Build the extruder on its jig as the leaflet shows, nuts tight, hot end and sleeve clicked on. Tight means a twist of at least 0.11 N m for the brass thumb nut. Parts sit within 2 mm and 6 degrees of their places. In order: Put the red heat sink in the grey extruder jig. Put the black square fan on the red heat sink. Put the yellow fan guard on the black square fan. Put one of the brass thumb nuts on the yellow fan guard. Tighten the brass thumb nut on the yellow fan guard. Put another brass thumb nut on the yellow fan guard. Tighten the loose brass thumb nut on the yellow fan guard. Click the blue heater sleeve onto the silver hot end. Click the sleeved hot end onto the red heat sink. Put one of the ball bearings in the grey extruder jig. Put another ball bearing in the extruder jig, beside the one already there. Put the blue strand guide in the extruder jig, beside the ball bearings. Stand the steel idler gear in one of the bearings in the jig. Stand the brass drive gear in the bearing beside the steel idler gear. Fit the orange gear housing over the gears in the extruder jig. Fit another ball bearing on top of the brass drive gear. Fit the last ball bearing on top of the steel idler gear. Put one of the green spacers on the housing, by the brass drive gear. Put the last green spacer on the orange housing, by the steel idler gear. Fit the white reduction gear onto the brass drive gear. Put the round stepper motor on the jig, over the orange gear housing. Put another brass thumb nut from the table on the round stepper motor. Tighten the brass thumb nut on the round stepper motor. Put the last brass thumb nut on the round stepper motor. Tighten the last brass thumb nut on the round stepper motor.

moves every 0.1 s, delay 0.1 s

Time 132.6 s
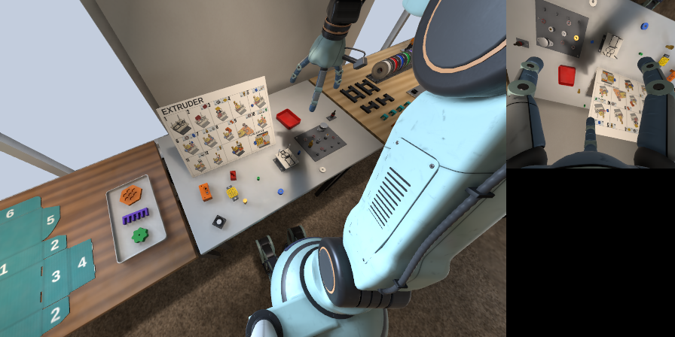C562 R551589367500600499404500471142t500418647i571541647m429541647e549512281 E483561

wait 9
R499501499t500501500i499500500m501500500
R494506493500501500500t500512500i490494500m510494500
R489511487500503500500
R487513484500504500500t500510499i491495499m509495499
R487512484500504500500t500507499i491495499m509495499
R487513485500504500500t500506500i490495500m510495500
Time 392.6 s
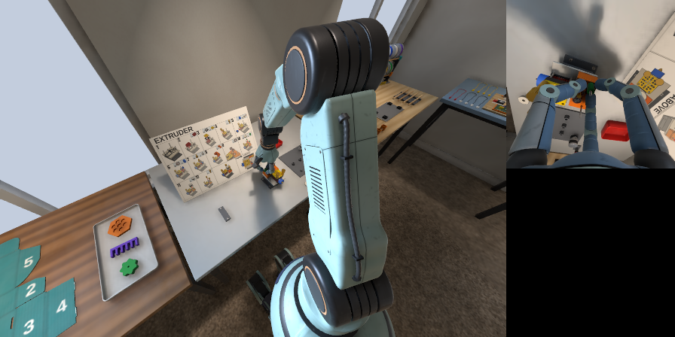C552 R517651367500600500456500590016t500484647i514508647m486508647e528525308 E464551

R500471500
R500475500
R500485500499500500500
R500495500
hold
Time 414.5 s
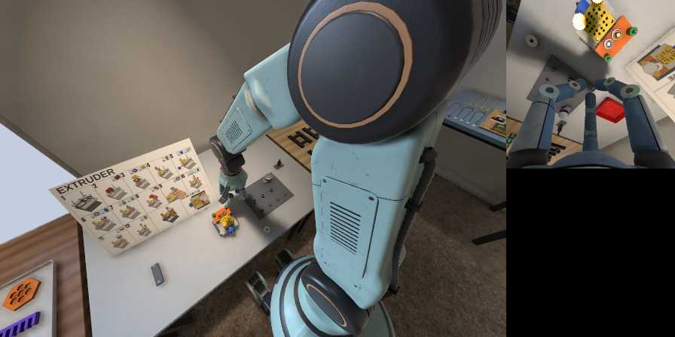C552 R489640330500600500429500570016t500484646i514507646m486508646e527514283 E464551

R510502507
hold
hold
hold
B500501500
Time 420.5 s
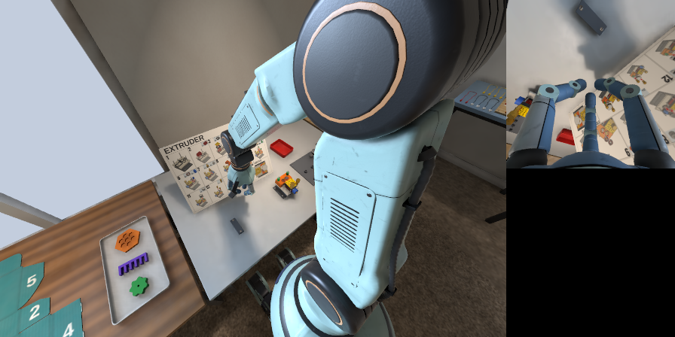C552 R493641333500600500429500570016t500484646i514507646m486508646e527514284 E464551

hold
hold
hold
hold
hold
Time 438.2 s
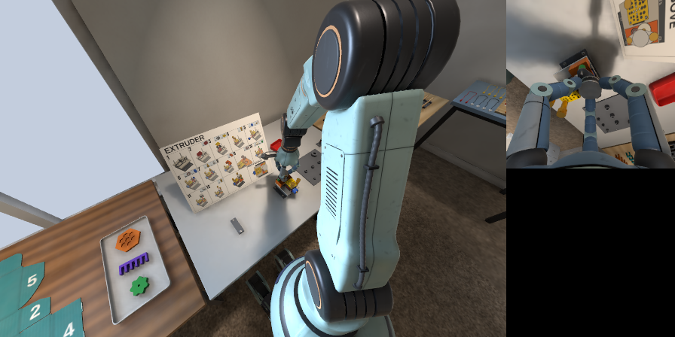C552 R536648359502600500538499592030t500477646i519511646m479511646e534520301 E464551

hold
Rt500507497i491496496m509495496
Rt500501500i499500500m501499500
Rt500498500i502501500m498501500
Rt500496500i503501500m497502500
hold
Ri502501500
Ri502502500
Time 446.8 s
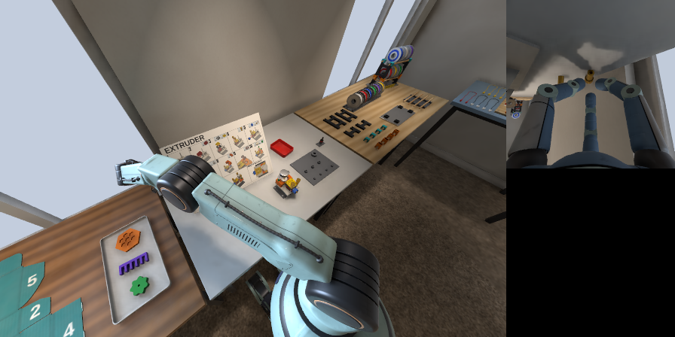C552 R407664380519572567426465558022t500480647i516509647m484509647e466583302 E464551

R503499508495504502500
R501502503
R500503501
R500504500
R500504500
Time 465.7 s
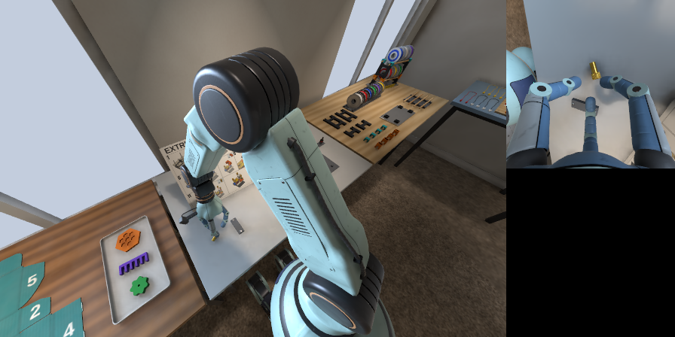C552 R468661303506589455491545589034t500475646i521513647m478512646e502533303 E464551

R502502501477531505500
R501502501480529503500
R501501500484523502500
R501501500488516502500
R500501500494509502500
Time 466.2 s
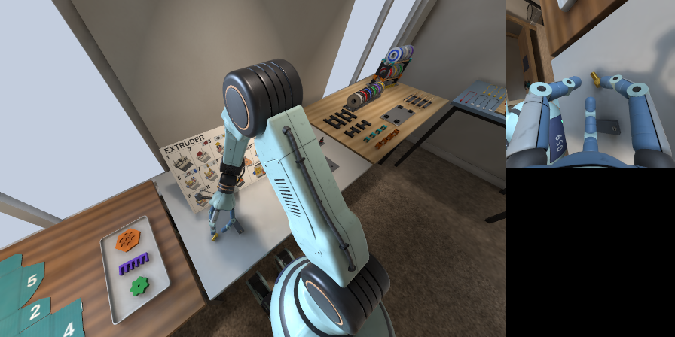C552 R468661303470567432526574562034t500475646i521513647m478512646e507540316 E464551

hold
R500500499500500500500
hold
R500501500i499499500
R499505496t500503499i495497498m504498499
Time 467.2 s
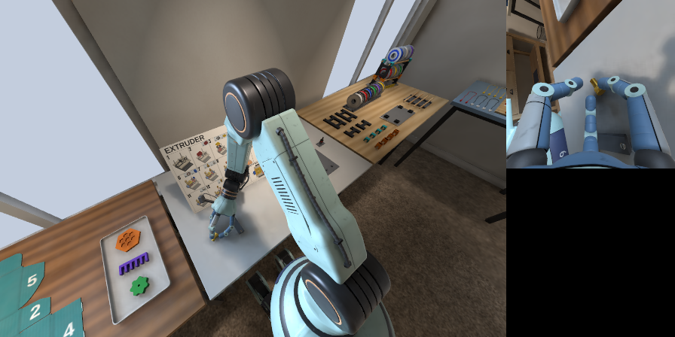C552 R467667299466564431529577557027t500478646i518510646m481511646e504544318 E464551

Rt500499500
hold
hold
R500501501500501501500i501500500
R500501502
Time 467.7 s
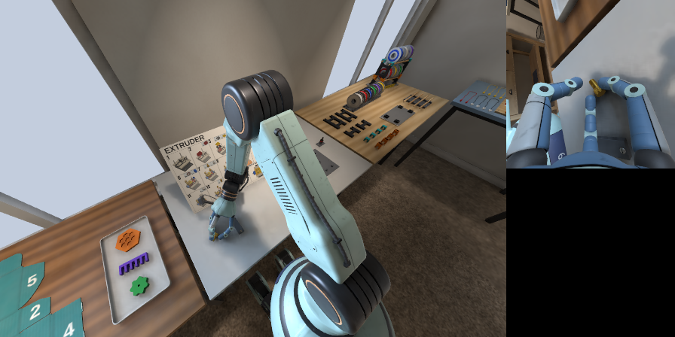C552 R466667299466564431529577557028t500478646i518511647m481511647e504544318 E464551

R500503502
R500505501
R500506500
R500500500m500501500
hold
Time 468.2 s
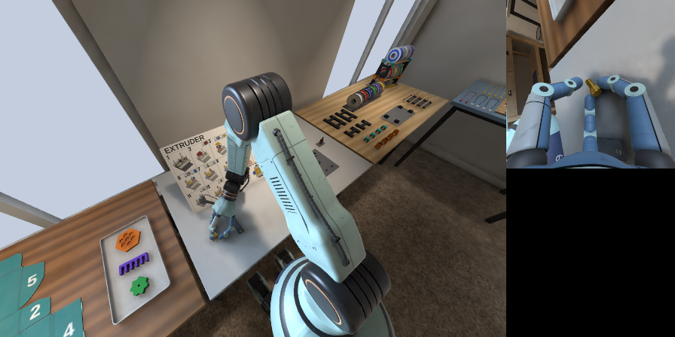C552 R466668300465564432529577557027t500478646i519509646m481508646e504545319 E464551

Ri500502500m500502500
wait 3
Rt500503500i497499500m502499500
R500501500t500502499i497499499m503499499
Rt500505498i493496497m507496497
R500501500t500507497i491495496m509495496
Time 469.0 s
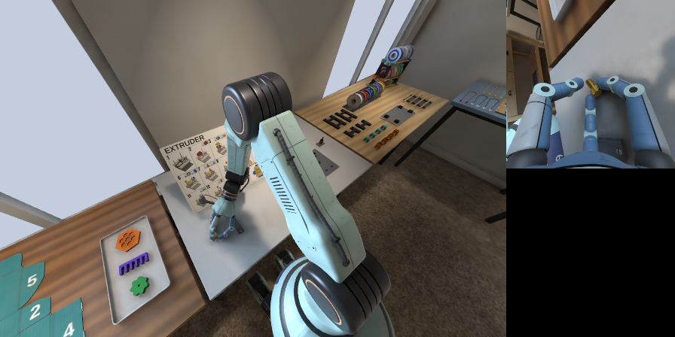C552 R466668300465564432529577557023t500480646i517510646m483509646e504545319 E464551

hold
hold
Rm506498498
hold
hold
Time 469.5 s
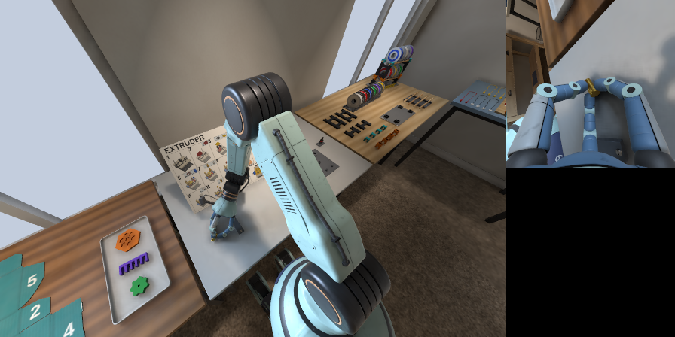C552 R466668300465564432529577557014t500486643i514506644m486506644e504546319 E464551

hold
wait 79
R500497500
R500494500
R500489500
R500486500501498502500
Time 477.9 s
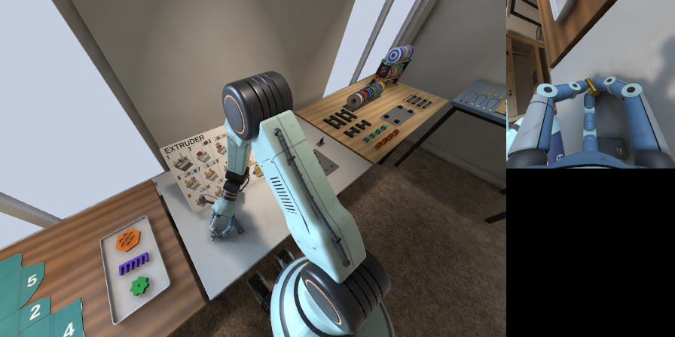C552 R466667300465564432529577557014t500486643i514506644m486505645e504544318 E464551

R500490500508488511500
R500496500515476521500
R500498500517471525500
R500498499517470525500
R500498500517469524500
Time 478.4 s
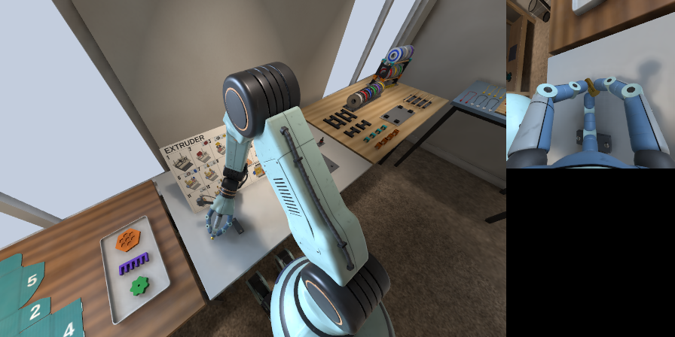C552 R466663300468568434490567573014t500486643i514506644m486505645e505540314 E464551

R500499500517468525500
R500500500516468524500
R500500500516468524500
R500500501516466524500
R501500500515465524500
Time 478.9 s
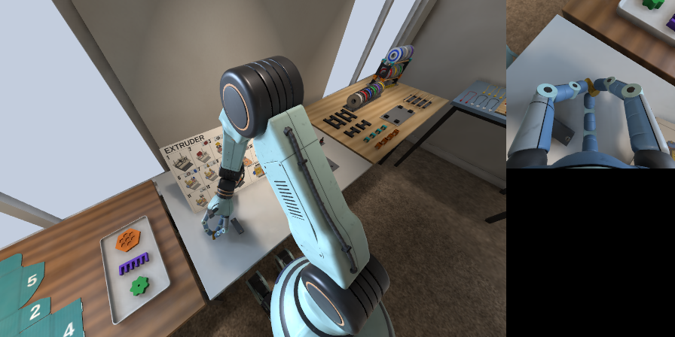C552 R467663300473575439421519558013t500486643i514506644m486505645e505536310 E464551

R501501500514465523500
R501501500514466522500
R501500500514466522500
R501500500514465522500
R501500500513464521500
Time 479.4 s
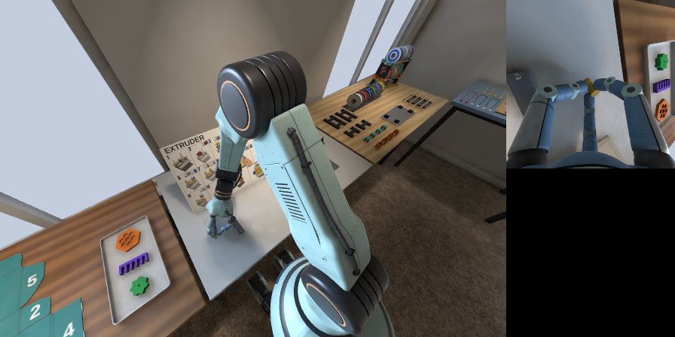C552 R467663300478580445404471496013t500486643i514506644m486505645e505533307 E464551

R500500501513464521500
R500500501512464520500
R501500500512463520500
R501500500512463519500
R501500500511465518500
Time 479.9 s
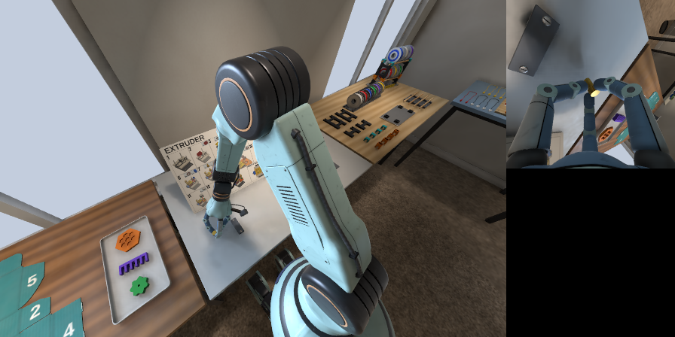C552 R468663301482585450447449432013t500486643i514506644m486505645e505531304 E464551

R500500500507478511500
hold
R500500500
hold
hold
hold
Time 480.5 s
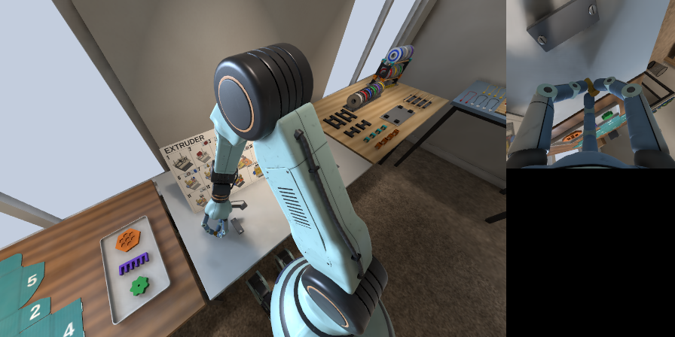C552 R468664301483587453474450417013t500486643i514506644m486505644e506531303 E464551

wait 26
R500502500
R500504500
R500505500499499500500
R500504500
R500504500
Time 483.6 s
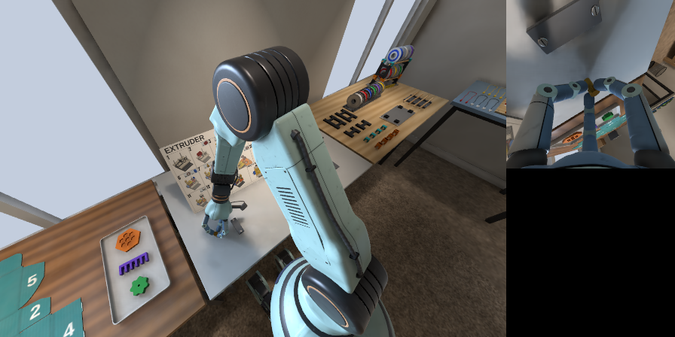C552 R468665301484586452475450417013t500486643i514506644m486505644e504532304 E464551

R500503500
R500503500
R500503500
R500500500
hold
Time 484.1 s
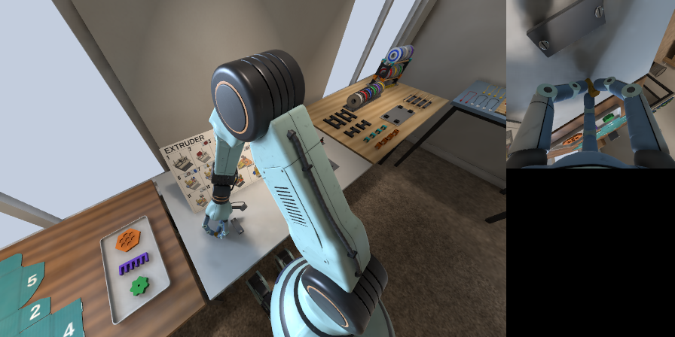C552 R468666301484586452475450417013t500486643i514506644m486505644e504533305 E464551

hold
hold
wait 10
Rt500498501i497500499m503501499
Rt500493503i503504501m497504501
Rt500490503i506506502m494506502
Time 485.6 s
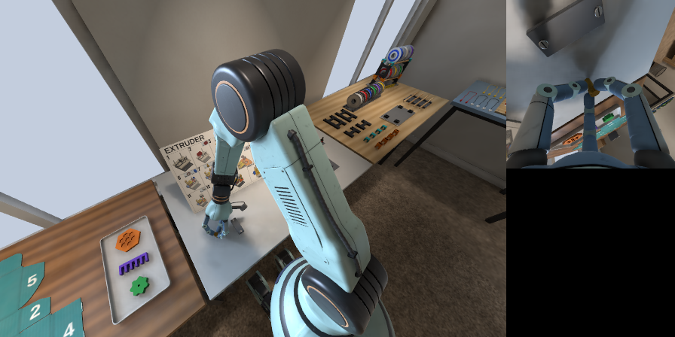C552 R468666301484586452475450417016t500484644i515507645m485506645e504533305 E464551

Ri506506502m493506502
hold
Ri502501501m498502501
R500500501
hold
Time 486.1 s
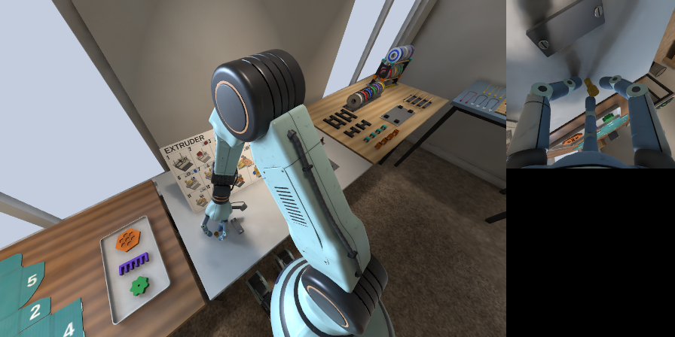C552 R468666301484586452475450417032t500476646i520512647m479512647e504533305 E464551

hold
hold
hold
hold
hold
R500495500
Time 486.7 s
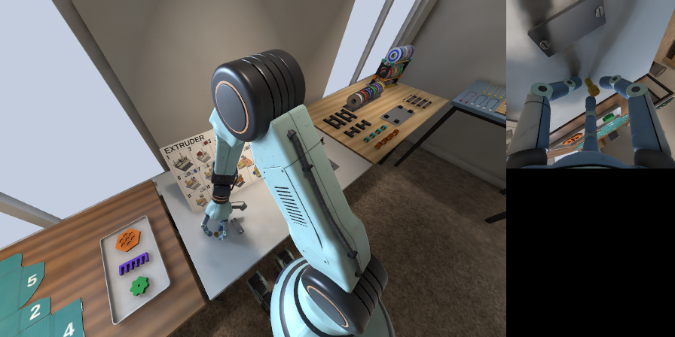C552 R468666301484586452475450417032t500476646i521512647m479512647e504533305 E464551

R500489500
R500485500
R500484499502497500500i499499499m502499499
R499488498510479498500t500504499i494496498m506496498
R498495496518460497500t500499500i499499500m501499500
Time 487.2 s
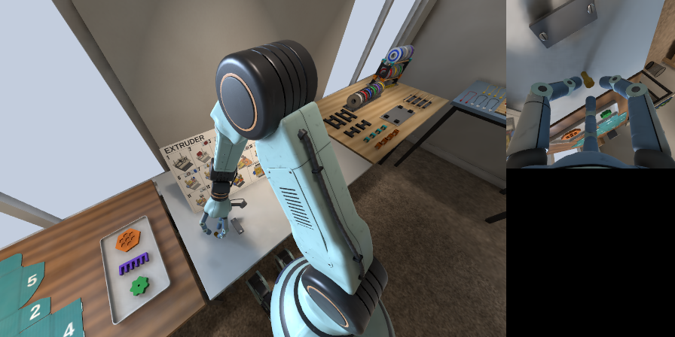C552 R468660301486588454479452415031t500476646i520512646m480512647e506528299 E464551

R496498495523452500500t500503499i496498498m504498498
R496498495524450505500t500500501i502501501m498501501
R499497495522450509500
R500498495519453511500i502501501
R499499497511471508500
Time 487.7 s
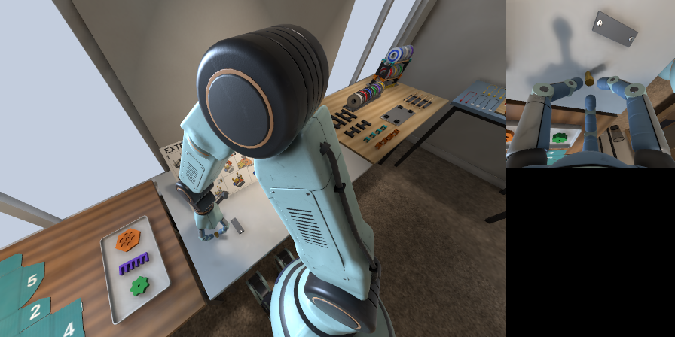C552 R467659300504600493561492421027t500478647i519511646m482511647e507521285 E464551

R499499499504490503500
hold
hold
R502507500
R502514501
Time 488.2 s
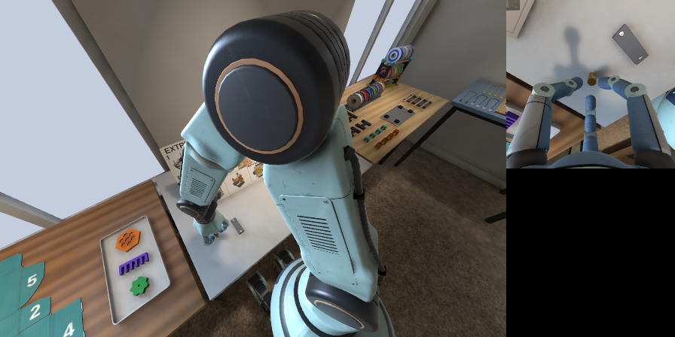C552 R467659299500600500574501433028t500478647i519511646m481511647e507521284 E464551

R501515501500500499500
R501511500
R500506499
R500502500
hold
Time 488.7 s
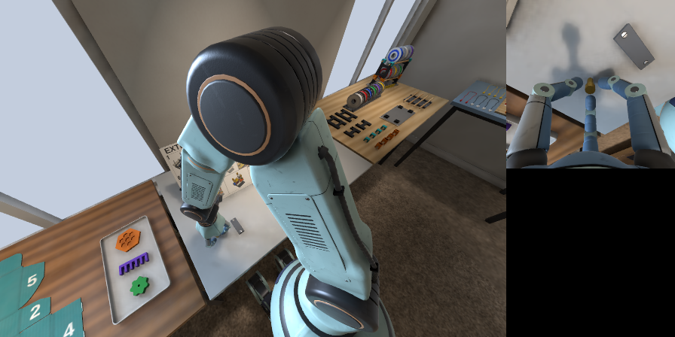C552 R468665299501600500574500433028t500478647i519511646m481511647e503523286 E464551

Rt500506500i496498500m505497500
hold
Rt500506500i496498500m505497500
Rt500506500i496498500m505497500
Rt500506500i496498500m505497500
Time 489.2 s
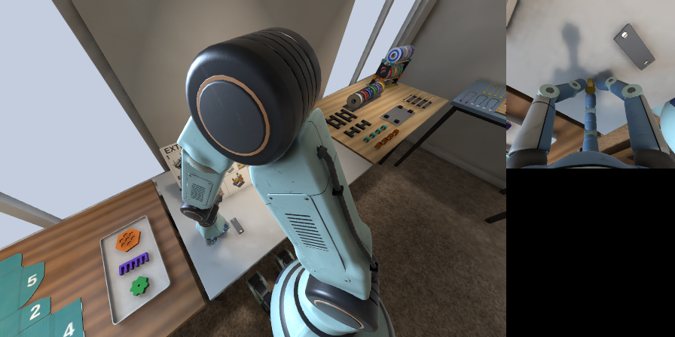C552 R468665299501600500574500433016t500485647i515508647m486508647e503523286 E464551

Rt500506500i496498500m505497500
Rt500502498i499499499m503498498
Rt500505497i494497497m507496496
Rt500508495i490494494m511493493
Rt500510495i489493494m512493493
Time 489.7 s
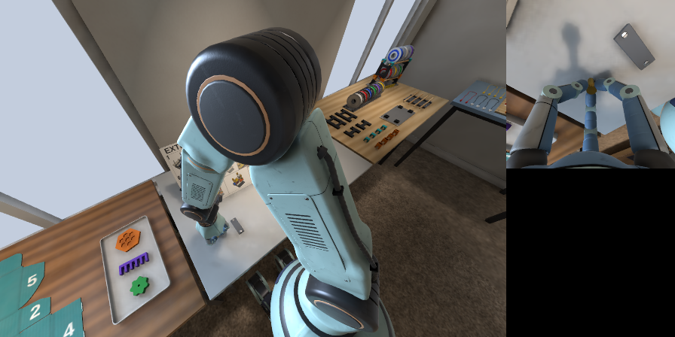C552 R468665299501600500574500433012t500487647i513507646m488507647e503523286 E464551

Ri489494494
hold
hold
R504487505500502500500
R509475512500504500500
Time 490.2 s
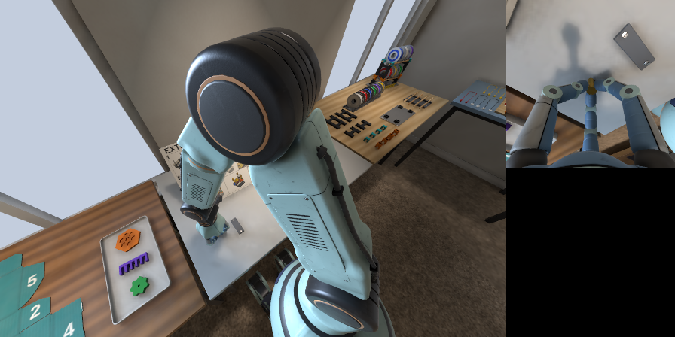C552 R469663300501600500573500432011t500488646i513507646m489507647e506522286 E464551

R521474526500510500500
R532479540500516500500
R539482547500521500500
R543482547500524499500
R545483545500526499500
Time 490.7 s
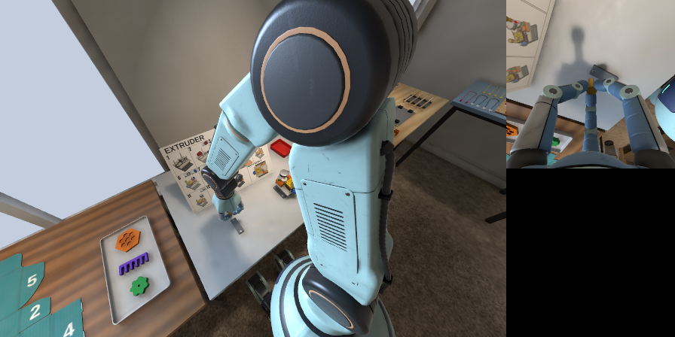C552 R485651320500600499549499413011t500488646i513507646m489507647e521516286 E464551

R545483543501527499500
R548482543501528499500m511492493
R550482541501528499500
R552483538500527499500
R552483536500525498500
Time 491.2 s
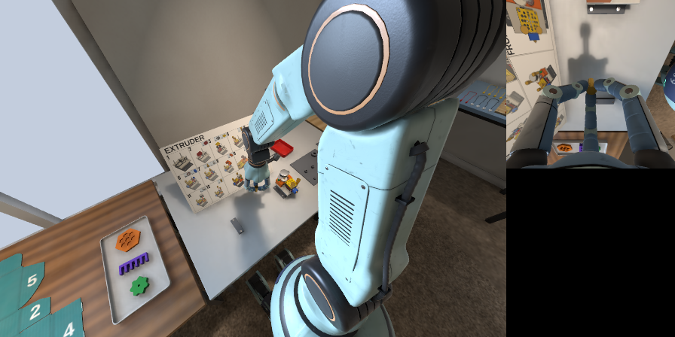C552 R511641342499600499500499400011t500488646i513507646m489507647e530514287 E464551

R548485532501521498500
R543489527501517499500
R532501519500511499500
R520513512500506499500
R509512506
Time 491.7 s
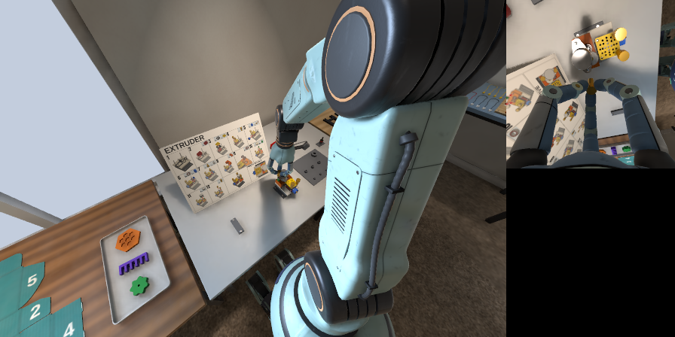C552 R530639354500600499474499403011t500488646i513507646m489507647e534516292 E464551

hold
hold
hold
R499501500
R499502501
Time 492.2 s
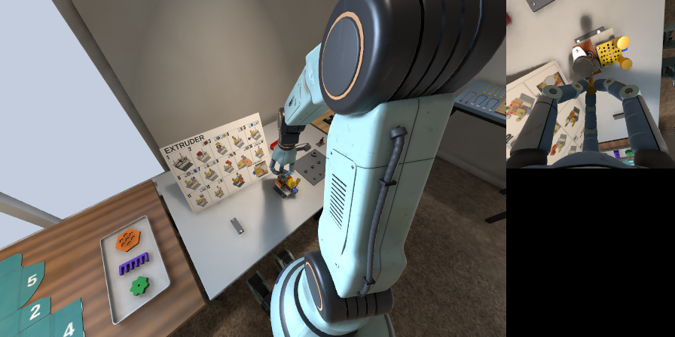C552 R531641354501600500473500404011t500488646i513507646m489507647e534516293 E464551

R499504502
R499505503
R499504502
R500504500
R500504499
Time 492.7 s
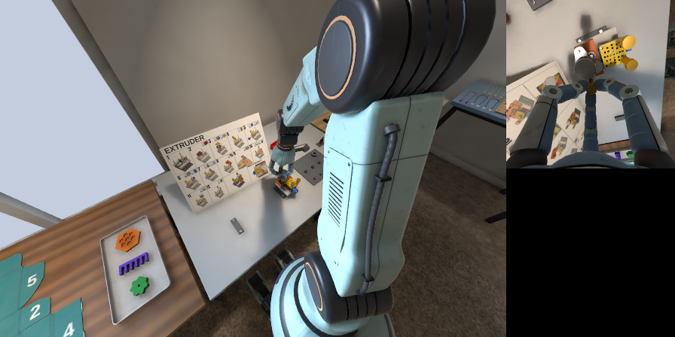C552 R531643355501600500473500404011t500488646i513507646m489507647e534517295 E464551

R500504500
R500503500
R500499500
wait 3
Rt500509496m510492494
hold
R500500500500507500500t500508496i491496495m508493495
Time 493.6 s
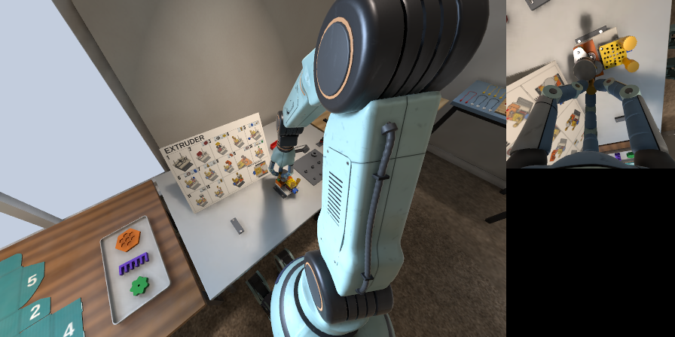C552 R531644355501600500473500404011t500487647i513507646m489506646e534517296 E464551

R500500500501529500500t500507497i492497496m507494496
R500500500501549500500
R500500500500558501500i491496496m508494496
R500500500500559501500t500509496i490496495m509493495
R500500500500559500500t500510495i489495494m510493494
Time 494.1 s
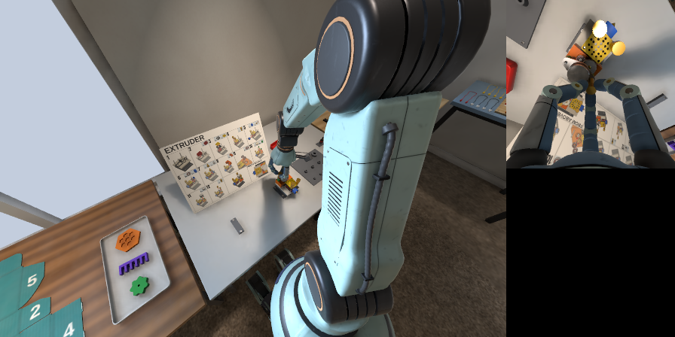C552 R531644355500600500416500445011t500487647i513507646m488506647e534517296 E464551

R500500500500560500500m510492494
R500500500500559501500i489495495
R500499500500560501500
R500499500500559501500
R500500499501559500500
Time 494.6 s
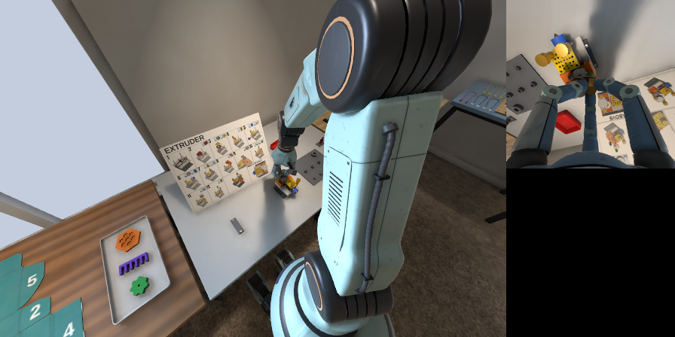C552 R531644355500600500414500551011t500487647i513507646m488506647e534517296 E464551

R500500499501558500500
R500500500500559501500
R500500500500559501500
R499499500500559501500
R499499499500560501500
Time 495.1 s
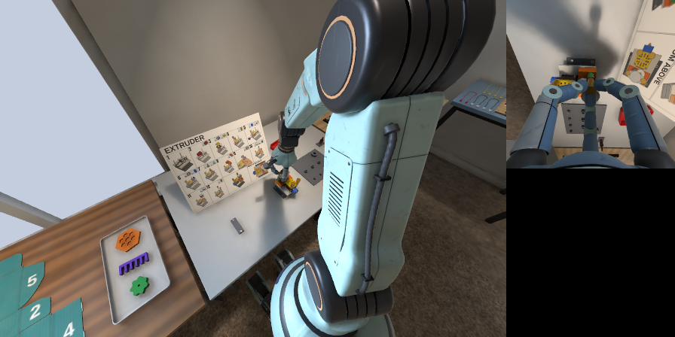C552 R531644355500600501506499600011t500487647i512507646m488506647e534517295 E464551

R500500500500560500500
R499500500500558500500
R499499500501558501500
R500499500501558501500
R500500500500559501500
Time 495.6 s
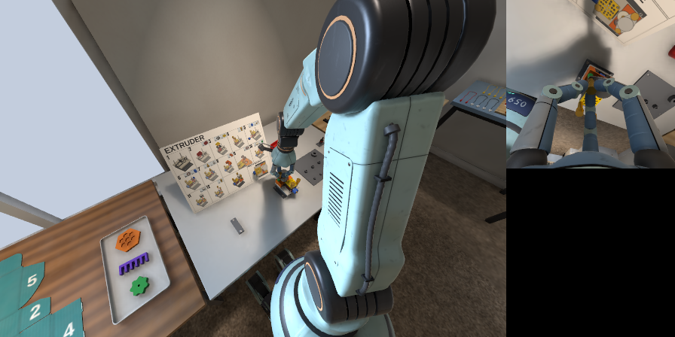C552 R531644355500600501592499539011t500487647i512507646m488506647e534517295 E464551

R499500500500559500500
R499499500500559500500
R500499500500560501500
R500500500500559501500
R500499500500559500500
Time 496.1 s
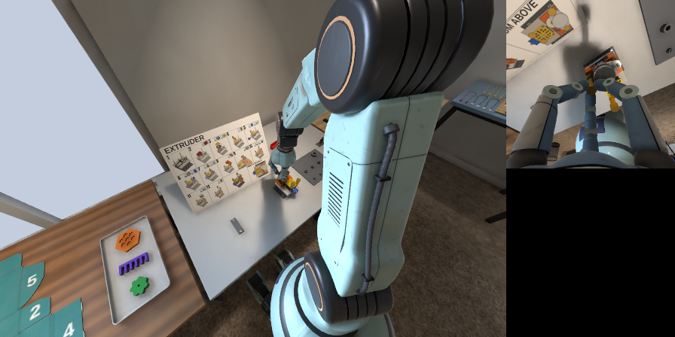C552 R531644355501600500576500435011t500487647i513507646m488506647e534517295 E464551

R500499500500552500500t500506497i493496496m507495496
Rt500501499i498499499m502499499
R499499500501497500500t500499500i501501500m499501500
R499500500500469500500t500497500i503502500m497502500
R500500500500449499500t500496500i503502500m496502500
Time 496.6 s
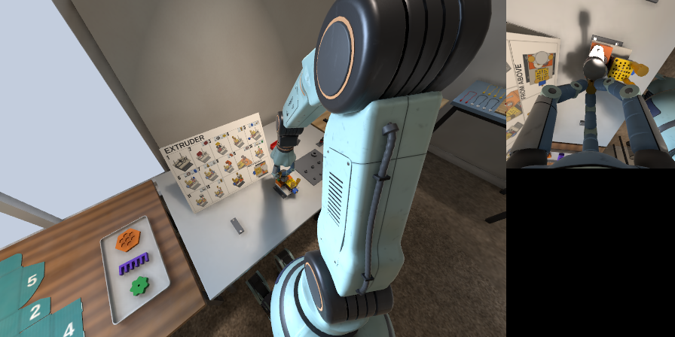C552 R531644355501600501540500408014t500486647i514508647m487507647e533517295 E464551

R500500500500441499500
R500500499500440500500i501500500
R501500499499441500500
R501500500500440499500i499500500
R500500500500440499500
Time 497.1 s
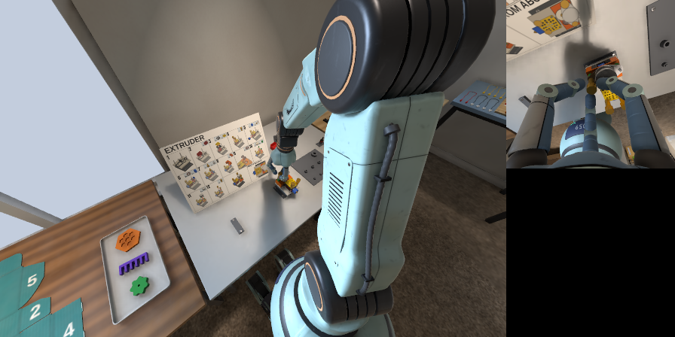C552 R531644355501600501600499492021t500482647i517509647m484509647e534517295 E464551

R500500499500440500500
R501500500499441500500
R501500500499441499500
R500500500500440499500
R500500500500441500500
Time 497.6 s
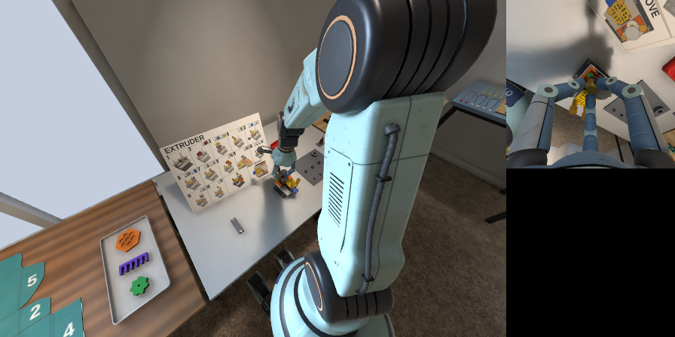C552 R531644355500600501550499586021t500482647i516509647m484509647e534517295 E464551

R501500500500441500500
R501500501500441499500
R500500501500440499500
R499500500499441499500
R500500500499441499500
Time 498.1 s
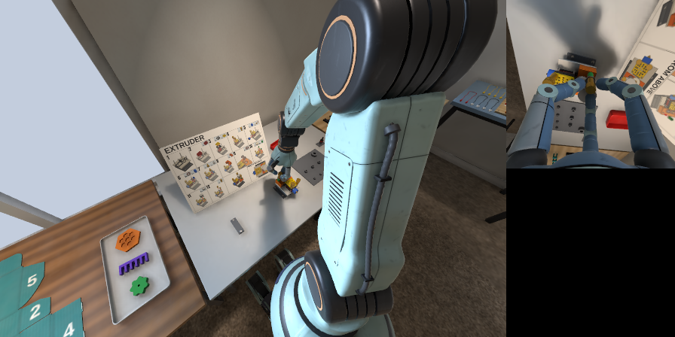C552 R531644355500600500445499584021t500482647i516509647m484509647e534517295 E464551

R500500500500440499500
R500500500500440500500
R499500500500441500500
R500500501500440499500
R500500500500440499500
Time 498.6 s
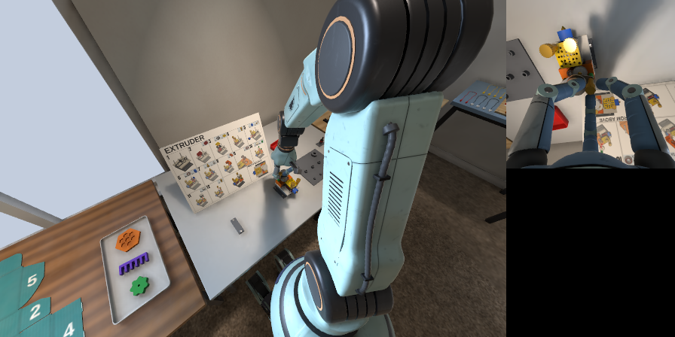C552 R531644355500600500401500489021t500482647i516509647m484509647e534517296 E464551

R500500500500440499500
R500500500500441500500t500506500i496497500m505497500
R500500500499441500500
R500500500500448499500t500506500i496497500m506497500
R499500500500469499500t500501499m502499499
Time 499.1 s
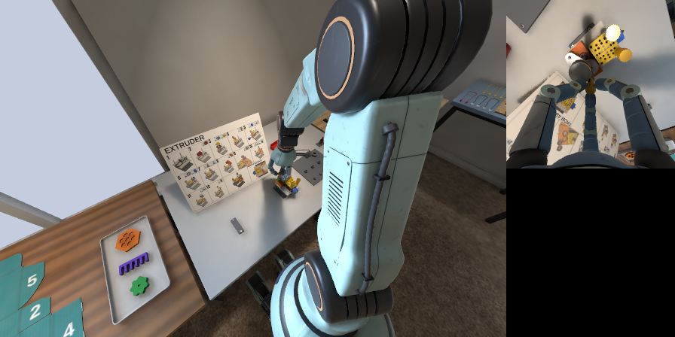C552 R531644355501600500466500406014t500486648i513508647m487507648e534517296 E464551

Rt500505497i495497497m506497496
Rt500508496i491495495m510495495
Rm509496495
R500499500500508500500m508496496
R500499500500530501500
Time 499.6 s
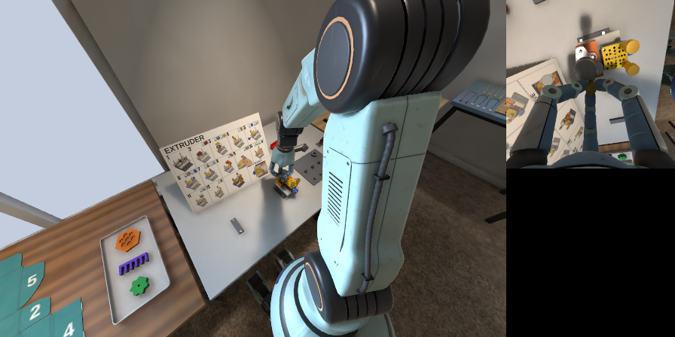C552 R531644355501600500480500402012t500487647i512507647m488506647e534517296 E464551

R500500500501550501500
R500500499501558500500t500508496i491495495m508495495
R500499499500560500500t500509496i490494494m509494495
R500499500500559501500t500510495i489494493m511494494
R500499500500559501500i489494494
